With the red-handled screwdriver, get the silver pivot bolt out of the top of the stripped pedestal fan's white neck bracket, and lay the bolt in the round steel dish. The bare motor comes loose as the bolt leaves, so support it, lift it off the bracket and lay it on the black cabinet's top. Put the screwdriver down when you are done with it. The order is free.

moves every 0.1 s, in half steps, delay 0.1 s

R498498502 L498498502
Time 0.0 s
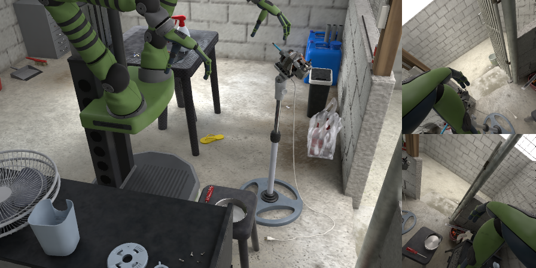C534 R482635540500600500596500473118t515472641i523610644m506610644e369576582 L567644647500600500403500526118t515527641i523390644m506390644e474575722

R498500502
R498504502
R498510502e500512500 Le498510500
R498516502e500520500 L498496502e498518502
R498520502e500528500 Le498526502
R498524502e500530500 Le498530502
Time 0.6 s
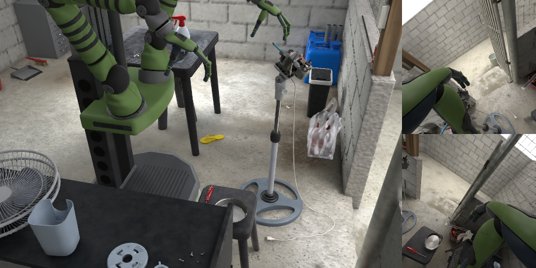C534 R482638540500600500596500473118t515472641i523610644m506610644e369579582 L567644647500600500403500526118t515527641i523390644m506390644e474577722

R498530502e500534500 Le498534502
R498538502e500540500 Le496538499
R498542502e500544500 Le496542499
R498546502e500548500 Le498546500
R498548502e500550500 Le498550500
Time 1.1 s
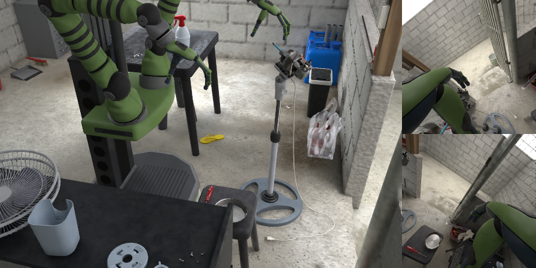C534 R482646540500600500596500473118t515472641i523610644m506610644e369587582 L567644647500600500403500526118t515527641i523390644m506390644e473586722

R500550502e500552500 Le498550498
R500552502e500552500 Le499552496
R498552502e500552500 Le501552494
R498552502e500552500 Le503552494
R498550502e500552500 Le503552492
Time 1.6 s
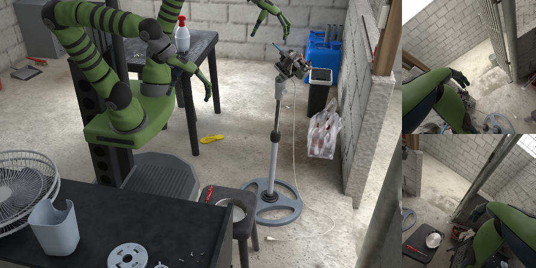C534 R482658540500600500596500473118t515472641i523610644m506610644e369599582 L567643647500600500403500526118t515527641i523390644m506390644e473597721

R498550502e500552500 Le503552492
R498548502e500552500 Le504552490
R498544502e500552500 Le504552488
R500540502e500548500 Le506550489
R500536502e500542500 L498500502e506544491
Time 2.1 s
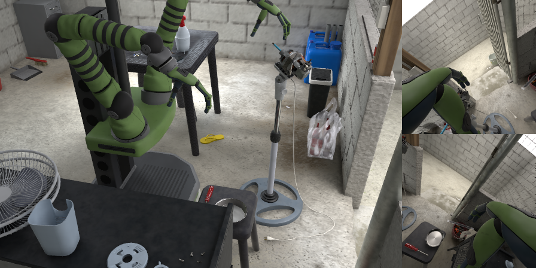C534 R482669540500600500596500473118t515472641i523610644m506610644e369610582 L567643647500600500403500526118t515527641i523390644m506390644e474609719

R498532502e500534500 Le505536493
R498526502e500528500 Le503528492
R498520502e500522500
R498514502e500516500 L500500502
R498508502
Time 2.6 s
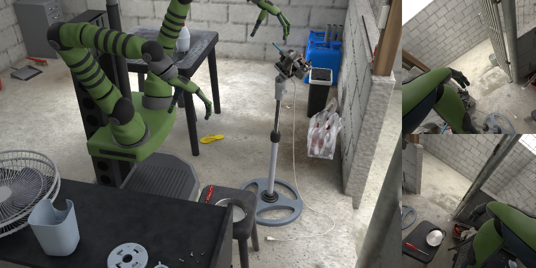C534 R482674540500600500596500473118t515472641i523610644m506610644e369615582 L567644647500600500403500526118t515527641i523390644m506390644e475614717

R498504502
hold
hold
hold
R505512517501502506500t500503501i500497500m500497500 L501502504500496498500
R512530536504502513500t500508502i500492500m500492500 L505504509501492496500
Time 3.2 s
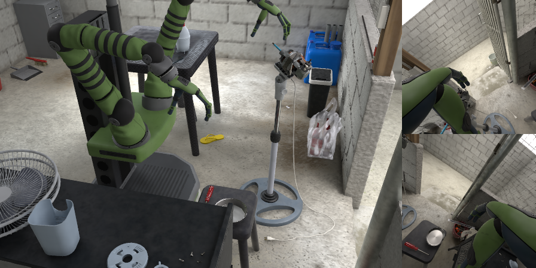C534 R482675540500600500596500473118t515472641i523610644m506610644e370616582 L567644647500600500403500526118t515527641i523390644m506390644e475615717

R524558567506504523500t500510502i500488500m500488500 L514512516501484492500
R532580588507508534500t500510503i500488500m500488500 L523516522500476486500
R538600601503512541500t500511501i500488500m500488500 L532524527501468482500
R540610602497512544500t500510500i500488500m500488500 L535526532501464480500
R539618597487514542500i500488500m500488500 L539530535503460480500
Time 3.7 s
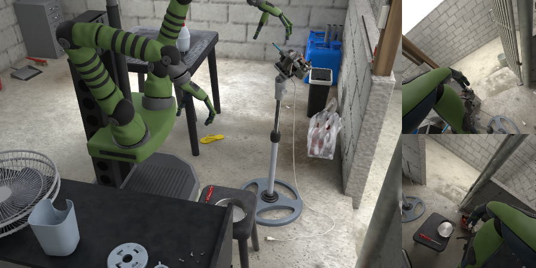C534 R487691557478597504592522468090t515488644i523592644m506593644e386612577 L572647651508600501401508510118t515527641i523390644m506390644e473615718

R538620593475514541500t500505500i500488500m500488500 L539528535504460478500
R533618584466514537500t500505501i500488500m500488500 L539528533504460478500
R528614576458510532500i500489500m500489500 L535526532504462478500
R524612567451508525500t500507499i500495500m500495500 L535528532503462480500
R522610562446502520500t500506500i500497500m500496500 L537530532503462480500
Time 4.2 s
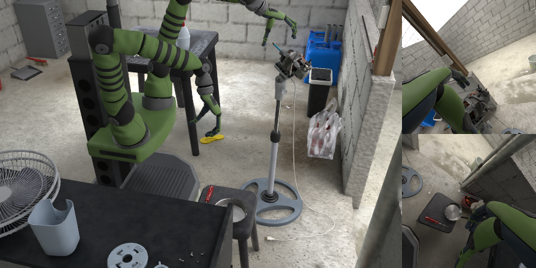C534 R493716574450586488579539453063t515496645i523574644m506574644e422617563 L582653659522597508405523481118t515527641i523390644m506390644e473615714

R519608556441498515500t500509501 L541530533503460480500
R516604549439494512500t500511501 L541530533504460478500
R511602544438488506500t500506501i500495499m500497499 L540530531504460478500
R508600540439484504500t500501500i500499500m500501500 L539530533504460478500
R506598535441478501500t500502500i500501500m500501500 L538528530503462480500
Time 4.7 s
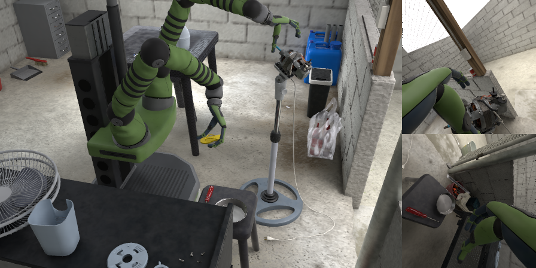C534 R497739583443567452577523441048t515508646i523570643m506571643e465632573 L591660666533593518419538455118t515527641i523390644m506390644e478617706

R505598531443474499500 L534526528503466482500
R501600529446470495500e618604637 L525520520502474486500
R499602528448466494500e597604666 L516512515504482490500
R498604524451462492500e574606690 L507506507503490494500
R497606520455458491500t499499500e552618703
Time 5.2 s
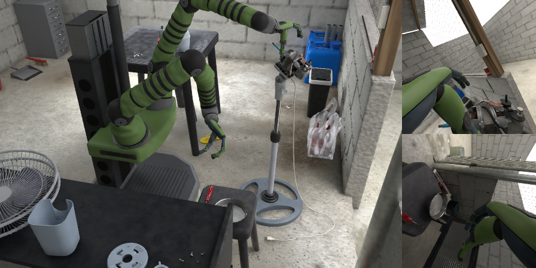C534 R498757588455543421587501451047t516510646i523572644m506572644e487650596 L598665672538589527434546440118t515527641i523390644m506390644e482620700

R495610515459454489500e526628713
R494612513465450488500e509648694
R492610509472448487500e489654679
R491604505477450490500e478656646
R493584503483460491500e474630609 L498498500
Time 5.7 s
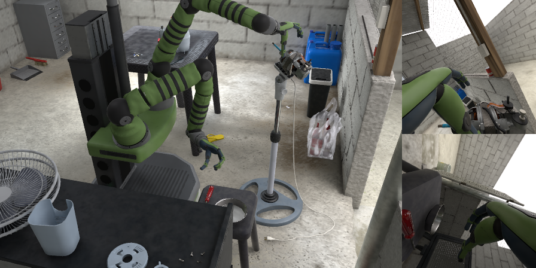C534 R500782590493515401598482490048t515509646i523572644m506572644e492687646 L598665672538588528436547439118t515527641i523390644m506390644e482621699

R496558501489472494500e474596575
R498532500e481554542
Re489522520
R498502500500498500500
hold
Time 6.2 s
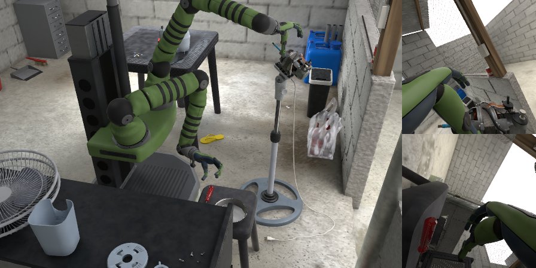C534 R500792591510508401597478508048t515509646i523572644m506572644e488699656 L598665672538588528436547439118t515527641i523390644m506390644e482621699

R498498500
hold
hold
hold
L496496497
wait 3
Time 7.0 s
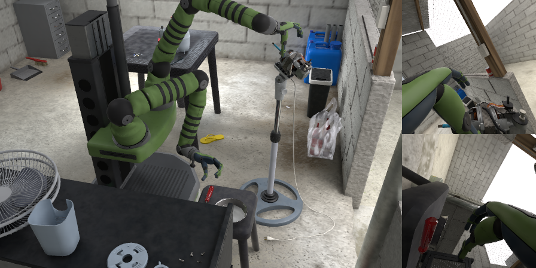C534 R500792591510508401597479508048t515509646i523572644m506572644e488699656 L598665672538588528436547439118t515527641i523390644m506390644e482621699

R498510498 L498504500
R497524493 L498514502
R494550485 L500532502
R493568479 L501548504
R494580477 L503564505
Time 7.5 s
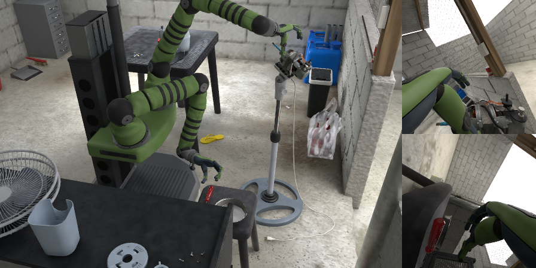C534 R500798589510508401597479508048t515509646i523572644m506572644e488703656 L599669672538588528436547439118t515527641i523390644m506390644e483621699

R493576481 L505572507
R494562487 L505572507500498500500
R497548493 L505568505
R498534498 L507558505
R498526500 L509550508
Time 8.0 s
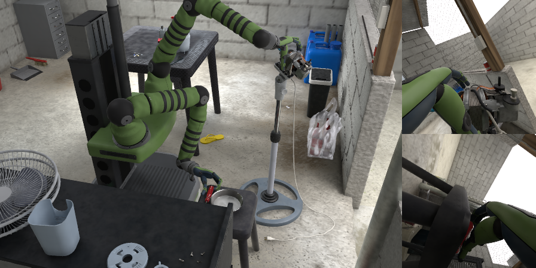C534 R499813586510508401597479508048t515509646i523572644m506572644e488721655 L600685674538588529437547439118t515527641i523390644m506390644e486623697

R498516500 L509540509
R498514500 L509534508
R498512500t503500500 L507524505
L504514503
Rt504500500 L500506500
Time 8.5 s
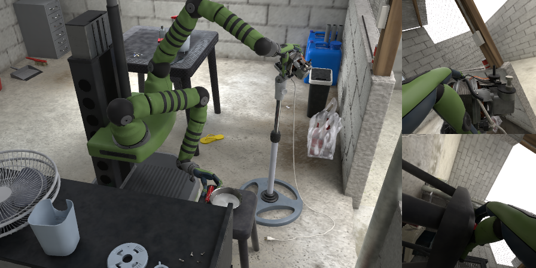C534 R499814586510512401597479507047t512510646i523572644m506572643e489720654 L602693676538588529437547439118t515527641i523389644m506390644e488625696

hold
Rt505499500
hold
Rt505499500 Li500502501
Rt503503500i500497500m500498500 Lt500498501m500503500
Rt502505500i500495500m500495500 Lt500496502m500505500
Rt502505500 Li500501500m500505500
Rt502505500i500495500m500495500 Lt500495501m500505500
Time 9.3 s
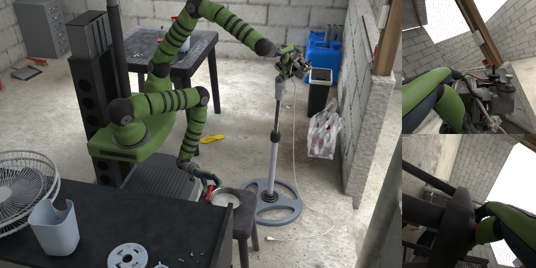C534 R499815586510513401598479507039t513515646i523568644m506569643e489720654 L603693676538588529437547439118t515525642i524388644m506393644e489625696

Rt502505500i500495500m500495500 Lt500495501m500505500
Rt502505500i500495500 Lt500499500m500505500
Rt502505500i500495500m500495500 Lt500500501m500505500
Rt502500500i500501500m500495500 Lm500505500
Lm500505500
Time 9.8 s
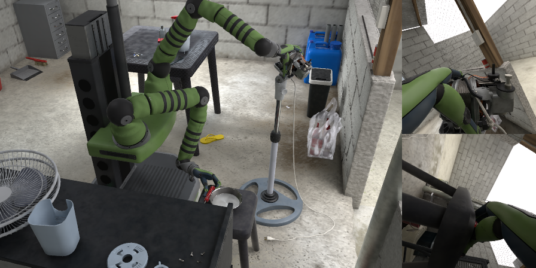C534 R499815586511513401598479508027t513521646i523563644m506562644e489720654 L602693676538588528436547439114t515524642i524388643m506401644e489625696

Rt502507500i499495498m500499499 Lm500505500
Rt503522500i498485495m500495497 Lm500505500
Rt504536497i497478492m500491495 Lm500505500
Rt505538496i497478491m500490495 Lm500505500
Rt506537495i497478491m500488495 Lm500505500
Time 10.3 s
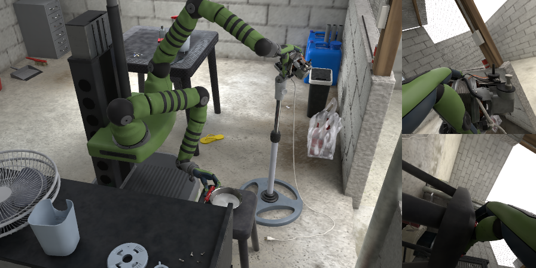C534 R499815586511513401597479508023t511524647i523562643m506561643e489720654 L603693676538588529436547439111t515524642i524388643m506408644e489625696

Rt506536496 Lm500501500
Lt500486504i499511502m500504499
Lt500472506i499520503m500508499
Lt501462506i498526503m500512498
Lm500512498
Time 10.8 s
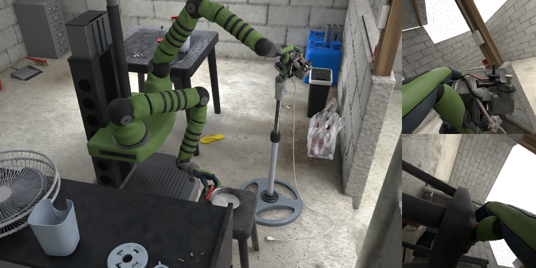C534 R499815586511512401597479508020t508527647i524560643m507563644e489721654 L603693676538588529436547439097t515515645i523395644m506411643e489625696

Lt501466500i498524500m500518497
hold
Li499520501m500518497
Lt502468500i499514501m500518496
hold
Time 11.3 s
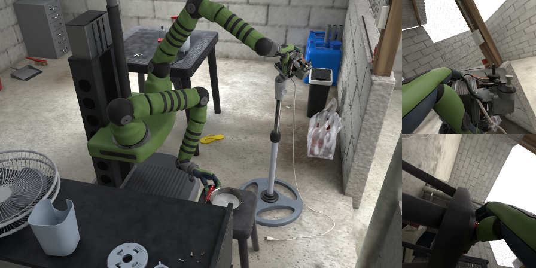C534 R499815586511512401597479508020t508527647i524560643m507563644e489721655 L603693676537588528436547439085t514510644i523406643m506414644e489625696

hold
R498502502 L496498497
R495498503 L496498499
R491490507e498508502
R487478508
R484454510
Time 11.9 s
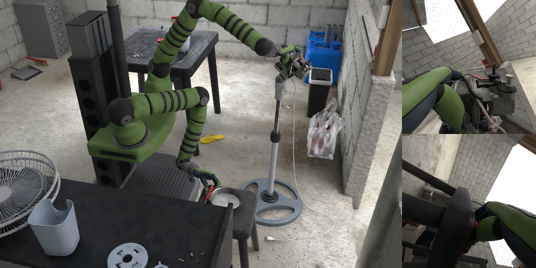C534 R498814587510511401597479508020t509527647i524560643m507563644e489720655 L603693676538588529436547439084t514509643i523406643m506415644e489625696

R485428506t507527497i497483494m499489496
R489400504t506523498i497485495m499490496 Lt504469502
R495384503500502500500t506527498i497483494m499489496
R505380507509506509500t505531496i496481492m500488495e495348493
R514386512517510519500t505535495i496479491m500487495e493320470
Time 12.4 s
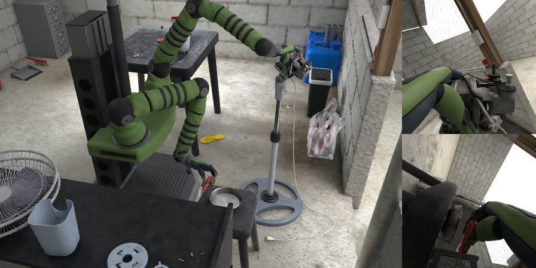C534 R496795588510509401597479508020t510527647i524560644m506563644e488700656 L603693676538588529436547440083t514508643i523406643m506414644e488625696

R522400516528512527500
R528414517535512532500t506534496
R532424515541514533500m500486494
R534430518546510532500
R532432517552508529500
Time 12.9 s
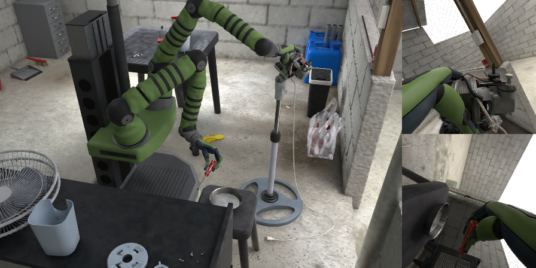C534 R500778591498530405600498498019t508528646i524559643m506564644e486665642 L603693676538588529436547440083t514508643i523406643m506414644e488625696

R532434517556502527500
R532434515561498524500
R530434515563492522500
R532430517568486519500
R533428520570478515500
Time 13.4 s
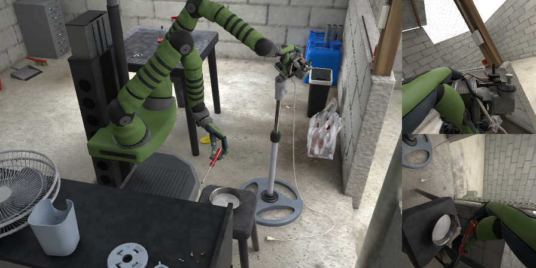C534 R507765597487568428598521502019t508528646i524559643m507564644e467629601 L603693676538588529436547440083t514508643i523406643m506414644e488625696

R535426522571468510500 Lt505470502m499517496
R535428524570458505500
R536430526565450496500
R536434528560444492500
R530444525549450488500
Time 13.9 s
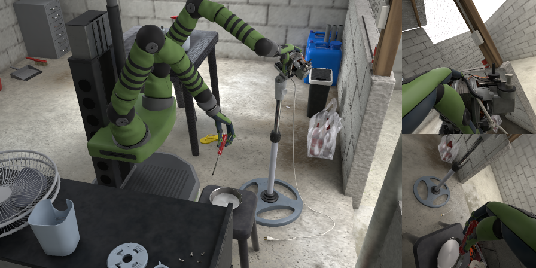C534 R516751604497595468590516541018t508528646i524559643m507564644e443618576 L603693676538588529436547440083t515508643i523406643m506414644e488625696

R523458522536458488500
R517470519526468488500
R516476515520472489500
R516476515520472489500
R516474517521470485500 L496498499
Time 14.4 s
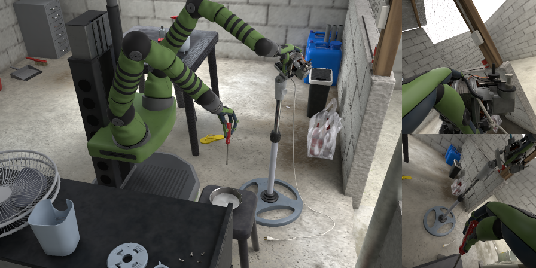C534 R521743610511599492576497565018t508528646i524559643m507564644e438621565 L603693676538588529436547440083t515508643i523406643m506414644e488625696

R515472519521468483500
R517470519522466479500
R520468524524462476500
R526464528529454468500
R531460531535448459500
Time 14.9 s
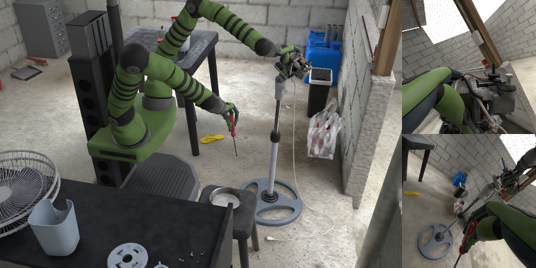C534 R526737615524597511555477580018t508528646i524559643m507564644e437627552 L603693676538588529436547440083t515508643i523406643m506414644e488625696

R535458536540446452500
R537462536543448450500
R536466538545452449500
R536470538547456447500
R536474542550460443500
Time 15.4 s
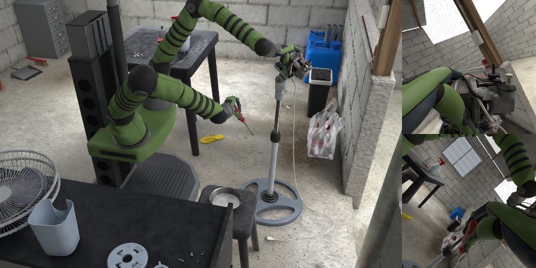C534 R535727626543573554503439579018t508528646i524559643m507564644e449647535 L603693676538588529436547440083t515508643i523406643m506414644e488624696

R536478542552464444500e585652449
R537480545552468442500e589664464
R538482543554472442500
R537484547554476440500
R539486549552480444500
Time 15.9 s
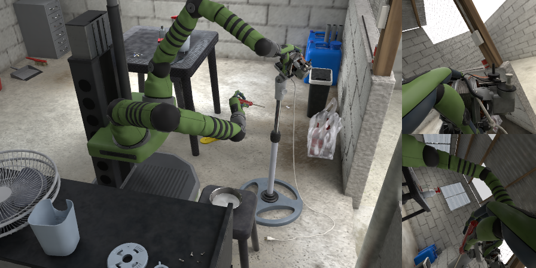C534 R544719636547524585455424546018t508528646i524559643m507564644e468681528 L603693676538588529436547440083t515508643i523406643m506414644e488624696

R541490549545484450500
R543490549532488463500
R543494547518494477500
R538496541508498489500
R528498529
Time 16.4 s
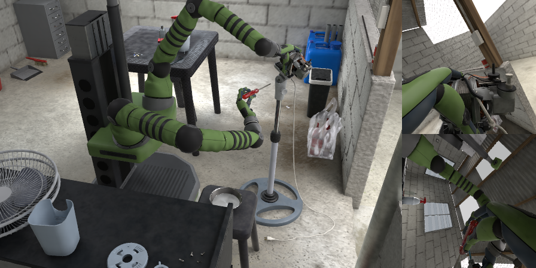C534 R553715647539487591429432520018t508528646i524559643m507564644e484701539 L603693676538588529436547440083t515508643i523406643m506414644e488624696

R517498517 L496498497
Rt509533496m499485494
R501498504
hold
R498498502
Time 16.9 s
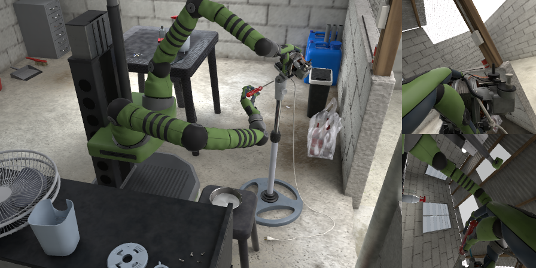C534 R556715650539486591429433520019t509528647i524559643m506564644e486702542 L603693676538588529436547440083t515508643i523405643m506414644e488624696

hold
hold
L496498499
R498496500
hold
hold
Rt506533496
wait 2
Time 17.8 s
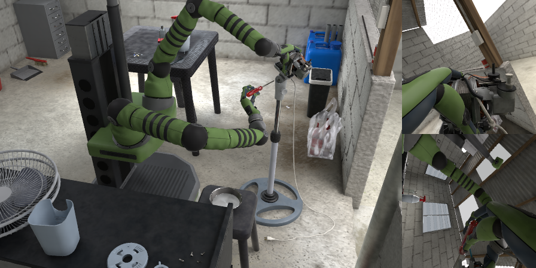C534 R556715650539486591429433520019t509528647i524559643m506564644e485701542 L603693676538588529436547440083t515508643i523405643m506414644e488624696

R496498501514502516500e495534491
R493500503529504533500
R493504507552504555500
R492506511568502566500
R493506515579500574500 Lt505470502i499514502m499518495
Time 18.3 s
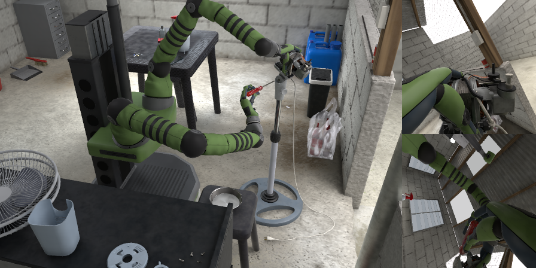C534 R556715651545478587446416506018t508528647i524559643m506564644e484716540 L603693676538588529436547440083t515508643i523405643m506414644e488624696

R493504515583500574500e480662523
R493502515583502574500e474662534
R491498517583502574500e476652549
R491494517583500574500e496602560
R492492515583500574500e522546566
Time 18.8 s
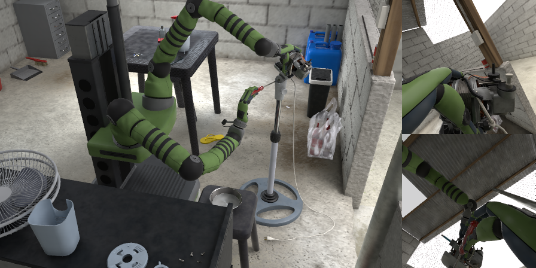C534 R556715653564460566498414450018t508528647i524558643m506564644e480747548 L603693676538588529436547440084t515508643i524405643m506414644e488624696

R493490515583500576500e545500572
R495490515581502574500e549492575
R496492513569502564500e541496570
R496492512553502549500
R499494508530502529500
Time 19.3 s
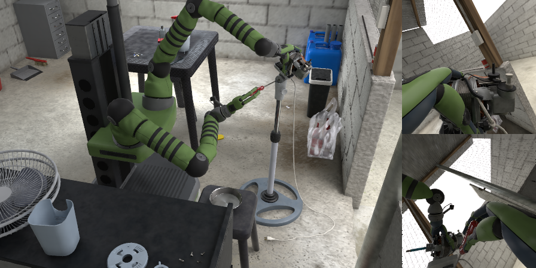C534 R556714654584467544532466412018t508528647i524558643m506564644e487749562 L603693676538588529435547440084t515508643i524405643m506414644e488625696

R503494507 L496498497
R505496505
R503496505t508533496i496480491m500484493
R501498504
R500498502500500500500
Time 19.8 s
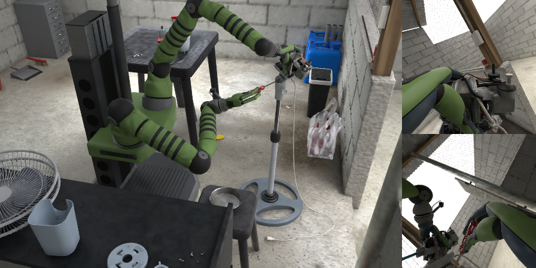C534 R557713655587471540534477409018t508528647i524558643m506564644e488750565 L603693676538588529436547440084t515508643i524405643m506414644e488625696

hold
hold
R500498498502500498500
R504498499504500499500
R506498499
R504498503
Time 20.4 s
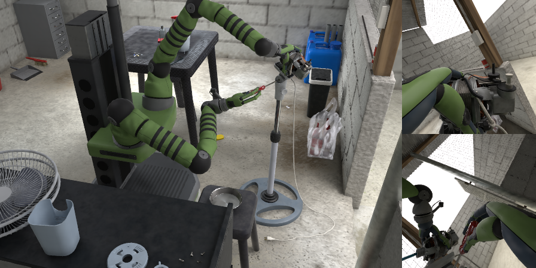C534 R558713655587471540534478409018t508528647i524558643m506563644e488750566 L603693676538588529436547440084t515508643i524405643m506414644e488625696

R502498502502500500500
R501498504
R502498502
hold
hold
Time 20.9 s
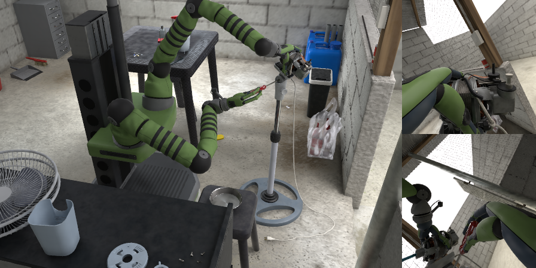C534 R559713656587470539534479408018t508528647i524558643m506563644e489750567 L603693676538588529436547440084t515508643i524405643m506414644e488625696

hold
R496500497498504498500
R492500497496508497500
R494500499
R498498502
R502498502
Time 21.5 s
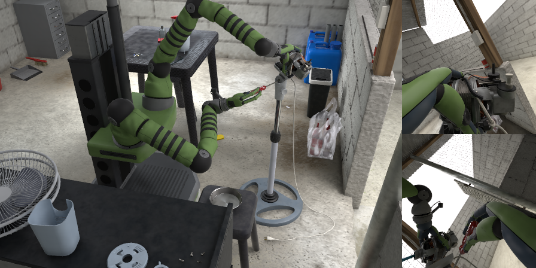C534 R558714656588470537531477408018t508528647i524558643m506563644e489750568 L603693676538588529436547440084t515508643i524405643m506414644e488625696

R504498503
R502498502
R500498502
hold
hold
R492498497502496500500
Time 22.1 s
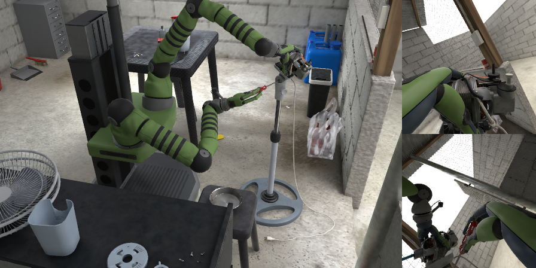C534 R559714656588470537531477408018t508528647i524558643m506563644e489750568 L603693676538588529436547440084t515508643i524405643m506414644e488625696

R489496494504492501500
R491496494504492501500
R498496498
R502498502
R504498503
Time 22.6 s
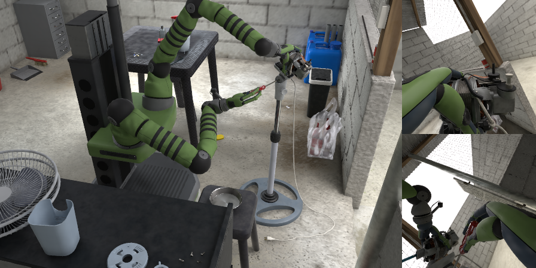C534 R558713656587470540535479408018t508528647i524558643m506563644e488750566 L603693676538588529436547440084t515508643i524405643m506414644e488625696

hold
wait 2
R498500502
R500500502 Lt504469502m499518494
R501500504e506490503
R503498505e510482502
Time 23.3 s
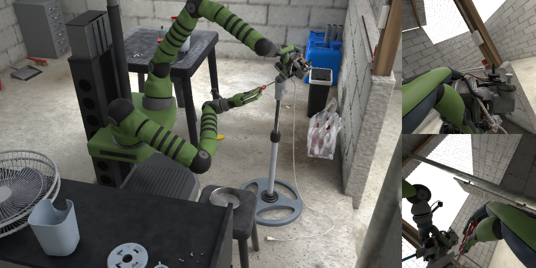C534 R559714656587470540535479408018t508528647i524558643m506563644e489750567 L603693676538588529436547440084t515508643i524404643m506414643e488625696

R503498507e514474502
R503498505e512474502
Re510478502
hold
hold
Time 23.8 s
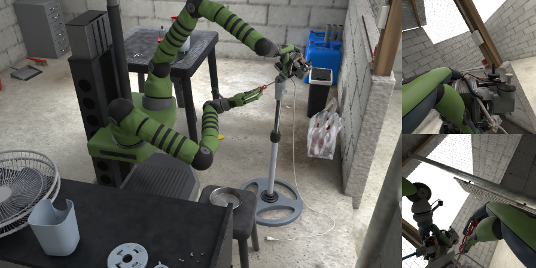C534 R560714657587470540535479408018t508528647i524558643m506563644e491746567 L603693676538588529436547440084t515508643i524404643m506414643e488624696

R500498500
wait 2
R502498502
R505498507
R505498507496500497500
R505500505489500492500
R506502503479500482500
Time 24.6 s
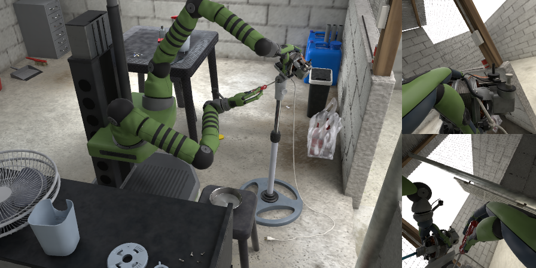C534 R560714657587469540534478409018t508528647i524558643m506564644e491745567 L603693676538588529436547440084t515508643i524404643m506414643e488625696

R506504503468500473500
R508504501461498463500
R508504501456498460500
R508504499454498458500
R508504501452500458500
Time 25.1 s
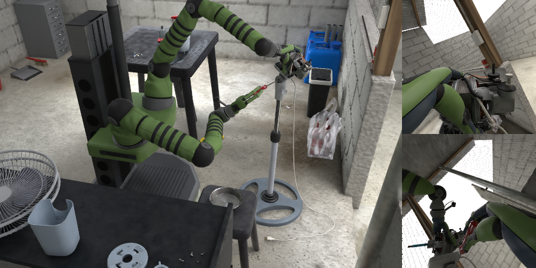C534 R560715657577461550524445420018t508528647i524558643m506564644e492735560 L603693676538588529436547440084t515508643i524404643m506414643e488625696

R510502500452500456500
R510502500452500458500
R510500500452498458500
R510500500450498457500
R508498499450498455500
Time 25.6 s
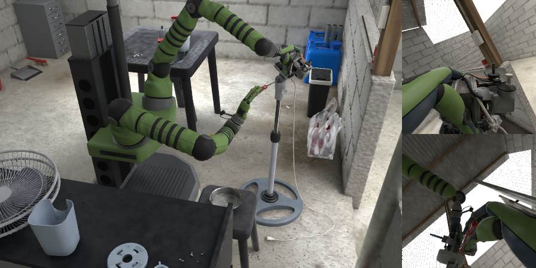C534 R561715657564459564502417445018t508528647i524558643m506564644e493722556 L603693676538588529436547440084t515508643i524404643m506414643e488625696

R510498500452500456500
R508496499452500458500
R508496501452500458500
R508494501450498457500
R508494501450498455500t502534495m500486495
